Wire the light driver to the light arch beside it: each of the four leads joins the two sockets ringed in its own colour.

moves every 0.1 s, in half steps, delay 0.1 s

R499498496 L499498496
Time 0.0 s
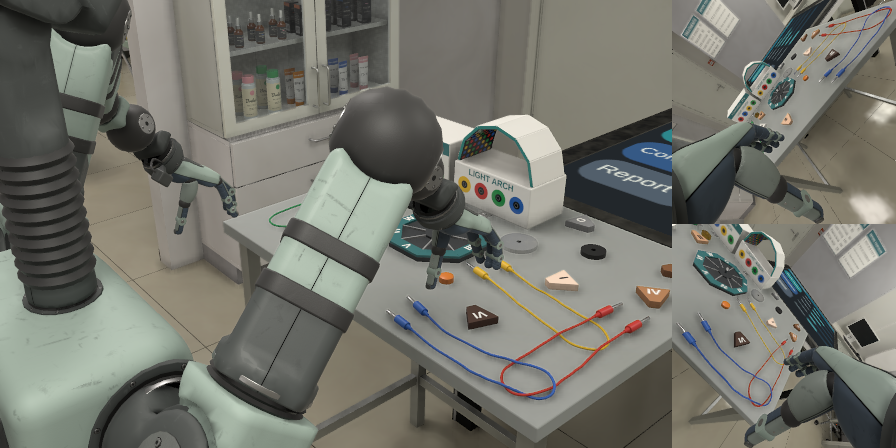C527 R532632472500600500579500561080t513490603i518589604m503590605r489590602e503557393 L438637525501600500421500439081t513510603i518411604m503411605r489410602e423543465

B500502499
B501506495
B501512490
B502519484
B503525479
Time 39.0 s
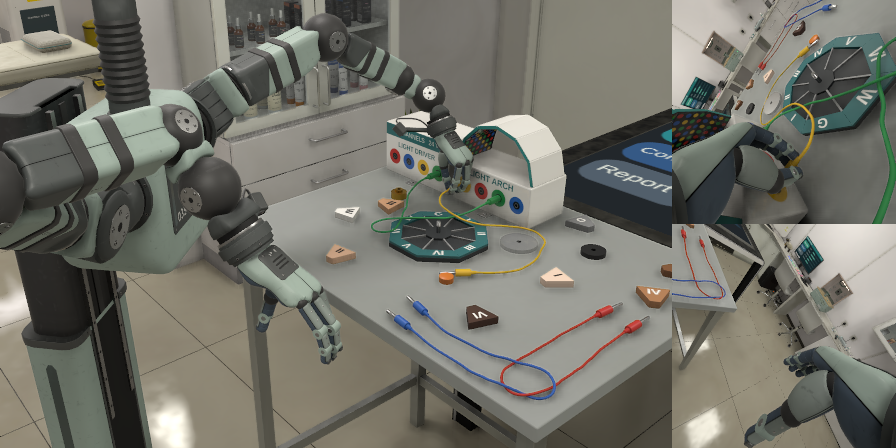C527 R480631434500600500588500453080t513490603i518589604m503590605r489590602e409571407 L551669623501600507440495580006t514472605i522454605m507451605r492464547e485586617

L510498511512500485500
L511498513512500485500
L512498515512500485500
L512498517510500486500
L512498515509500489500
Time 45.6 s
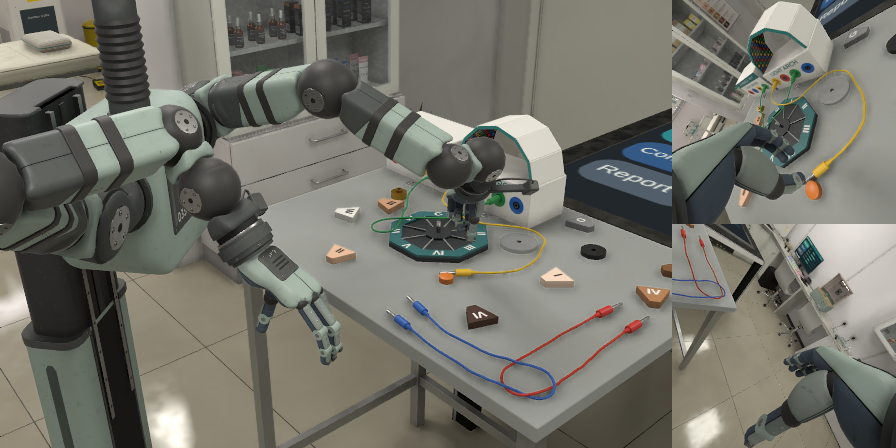C527 R480631434500600500588500453080t513490603i518589604m503590605r489590602e409571407 L547658548498600499511499401023t513478604i520443605m505443605r492466555e487587536

hold
L496500508
hold
hold
hold
L496514506500504500500
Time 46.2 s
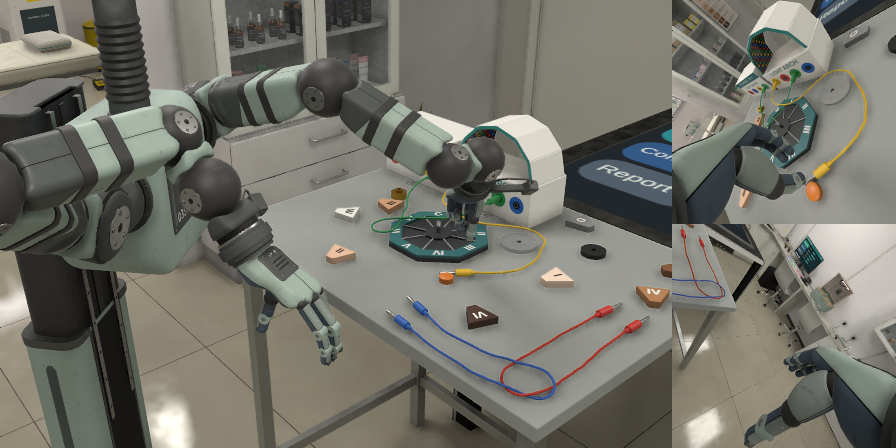C527 R480631434500600500588500453080t513490603i518589604m503590605r489590602e409571407 L547658549498600499510499401023t513478604i520443605m505443605r492466555e487587537

L493532511500508500500
L493546515500510500500
L495550516500512500500
L499552511501510502500
L506550504500508500500
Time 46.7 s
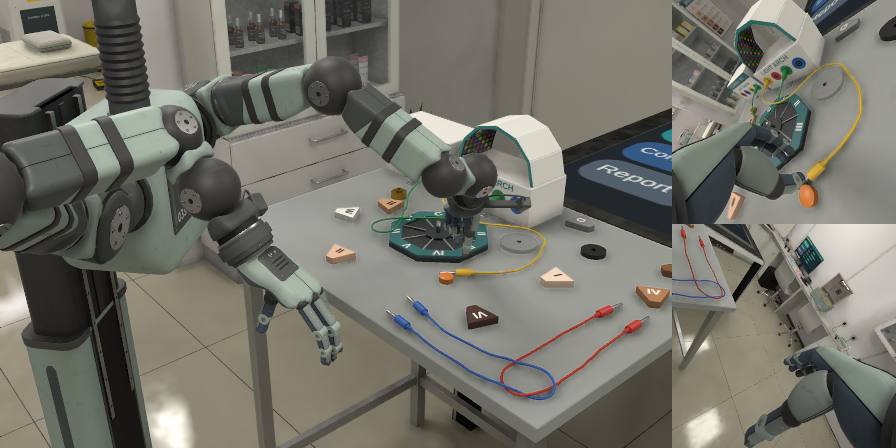C527 R480631434500600500588500453080t513490603i518589604m503590605r489590602e409571407 L546667551498600499503499400023t513478604i520443605m505443605r492466555e490587540

L511542502
L511534502
L507524502
L505516502
L503508503
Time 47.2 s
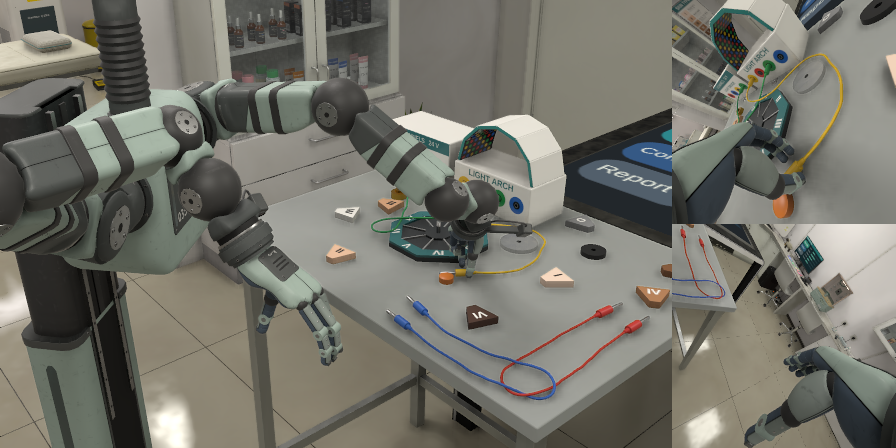C527 R480631434500600500588500453080t513490603i518589604m503590605r489590602e409571407 L549678551497600500500500400023t513478604i520443605m505443605r492466555e492596540

hold
hold
L499500498t500498500i500501500m500502500
L501498496t500495500i500504500m500505500
hold
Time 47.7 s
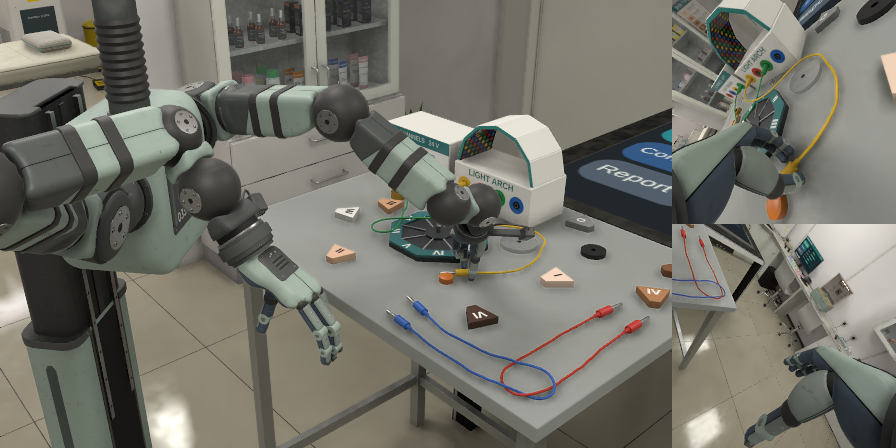C527 R480631434500600500588500453080t513490603i518589604m503590605r489590602e409571407 L550679551498600500500500400021t512477604i520443605m505443605r492466555e492598539

L498500501t500496500i500504500m500505500
Lt500496500i500505500m500505500
Lt500496500m500505500
Lt500497500i500505500m500503500
Lt500501500i500505500m500500499
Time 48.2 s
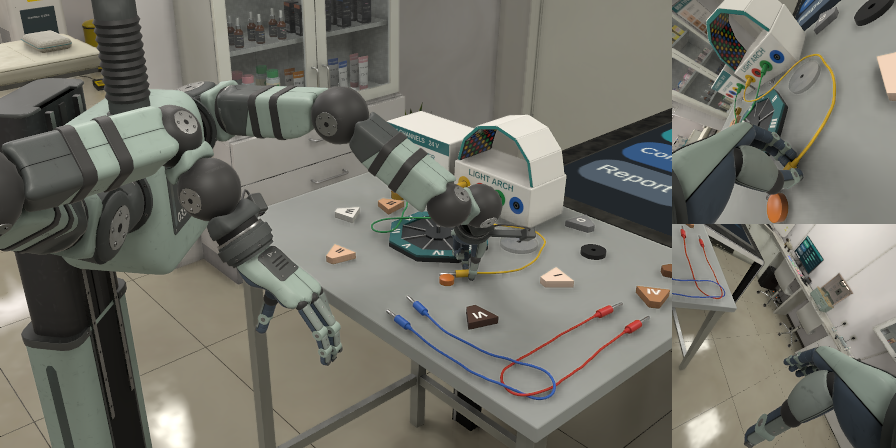C527 R480631434500600500588500453080t513490603i518589604m503590605r489590602e409571407 L550679550497600500500500400011t513473605i520450605m505450606r492466555e492599539

Li500505500
Li500505500
Lt500495499i500501500m500503500
L496498501t501489498i499502499m500505499r500500499
L496492501t502485496i499503498m500506498r500500497
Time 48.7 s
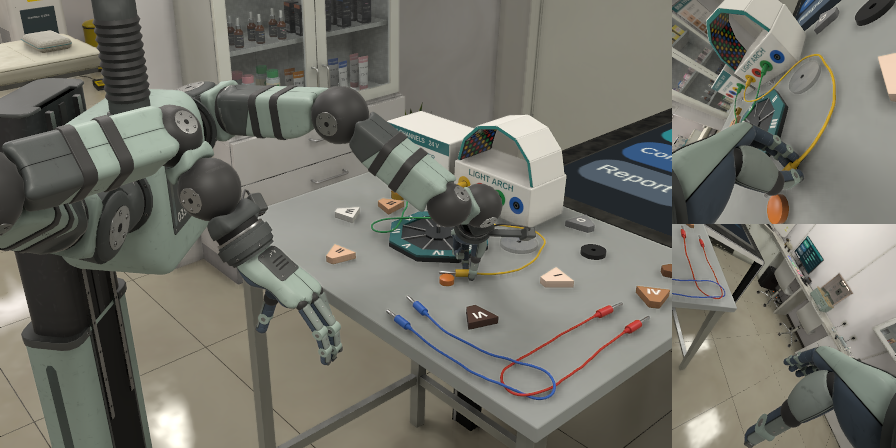C527 R480631434500600500588500453080t513490603i518589604m503590605r489590602e409571407 L550679550497600500500500400009t512474605i520454606m505450605r492466555e492599539

L499488503i499505497m500507497
L499490504i499505498
L497494503t500490497m499506498r500500498
Li499504499r500500498
Lr500500498
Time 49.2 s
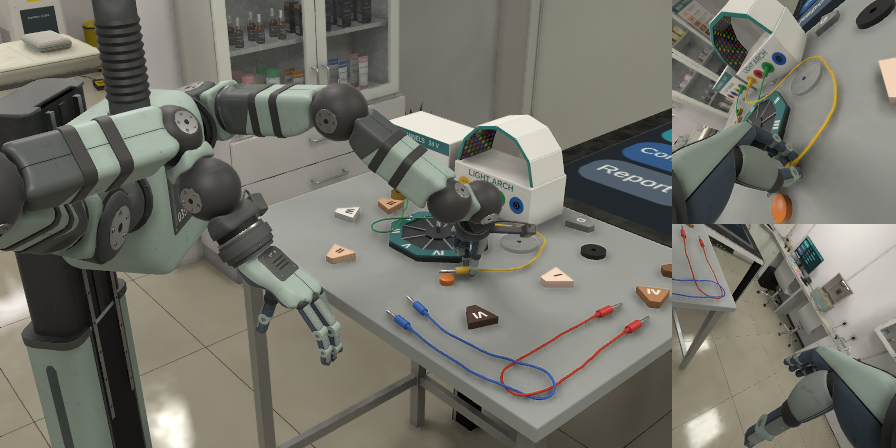C527 R480631434500600500588500453080t513490603i518589604m503590605r489590602e409571407 L550677550497600499500499400007t513472605i520453605m506450606r492466552e492598539

L499496503r500500498
L499482503
L501464504r500499498
L506442506498506501500
L514428510498512501500
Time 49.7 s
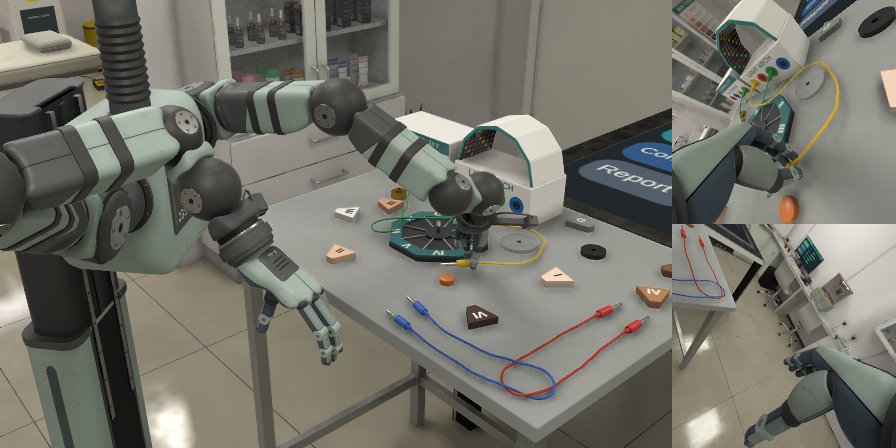C527 R480631434500600500588500453080t513490603i518589604m503590605r489590602e409571407 L551672550497600499499499400007t513472605i520453606m505450606r492465549e491595539

L521418512498522501500
L524416513498532501500r500499499
L526414514498536501500
L526412514498538501500
L526412514497538499500
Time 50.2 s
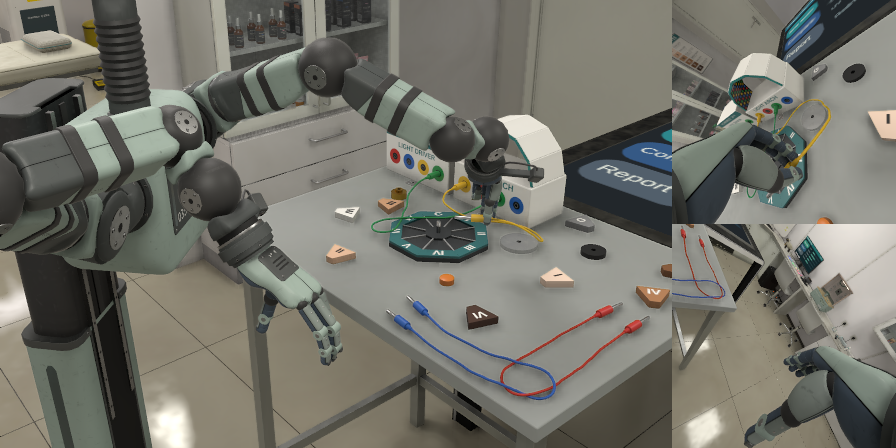C527 R480631434500600500588500453080t513490603i518589604m503590605r489590602e409571407 L557650553496600499474498403007t513472605i520453606m505450606r492464548e487580542

L525414512497538499500
L524414513498538501500
L523414517498536501500
L519414523498536501500
L511416532498538501500
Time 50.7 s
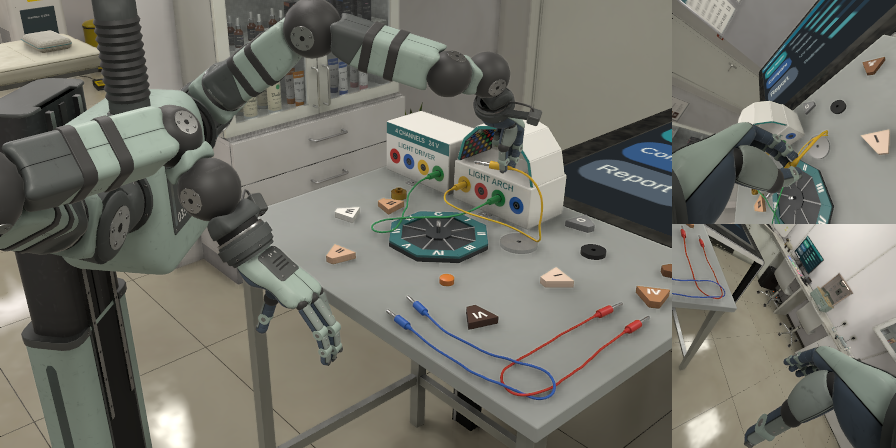C527 R480631434500600500588500453080t513490603i518589604m503590605r489590602e409571407 L564627556496600498442496418007t513472605i520453606m505450606r492464547e482566548

L494424544498538501500
L480434558498536501500
L464454567496536501500
L451472572496538501500
L443490573498538501500
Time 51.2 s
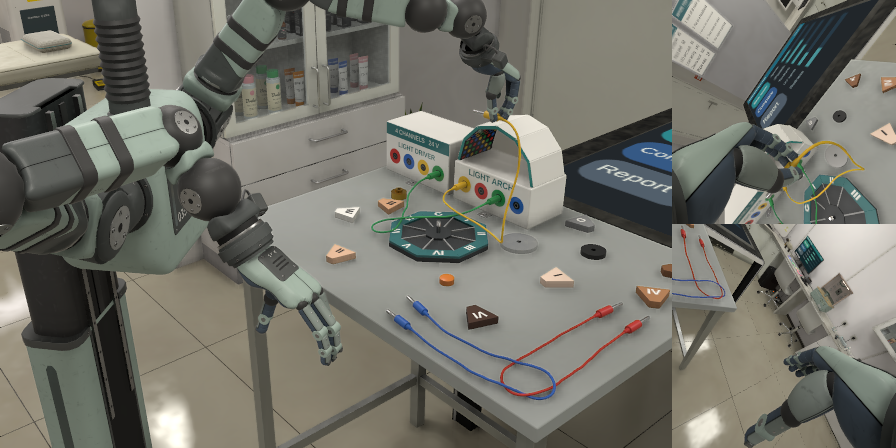C527 R480631434500600500588500453080t513490603i518589604m503590605r489590602e409571407 L560610570494600498418494443007t513472605i520453606m505450606r492464547e472551562

L438500572498536501500
L439508568499536503500
L440510565499536503500
L450508551498530501500
L462506538500522500500
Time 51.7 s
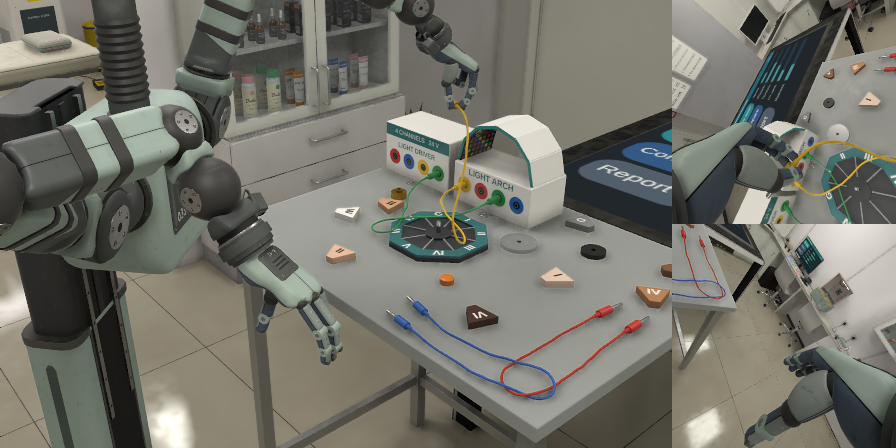C527 R480631434500600500588500453080t513490603i518589604m503590605r489590602e409571407 L544611588493600499404493474007t513472605i520453606m505450606r492464547e455541583

L471506533501518502500e480492479
L472504531501516502500e488490451
L463502540501522502500e489492462
L452506557498532501500e490496491
L446510571498536501500e496500512
